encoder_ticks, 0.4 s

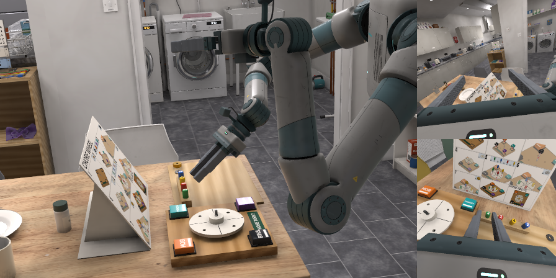R joints 63 35 -98 118 8 -66 -98, 629 -58 107, 72 27 -64, 35 -94 0, 30. L joints 40 27 12 137 -108 87 0, 572 206 539, 70 -70 -14, -71 -70 -11, 128. Torso joints 754. Base. Camera 484 1402 738, 7 -94 -33, -100 -5 -6
2760,2442,935,3389,2143,1295,935,30,2499,2356,2182,3604,815,3039,2043,128,754,0,0,2048

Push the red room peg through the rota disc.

2772,2508,924,3336,2152,1432,899,30,2499,2356,2182,3604,814,3039,2044,128,754,0,0,2048
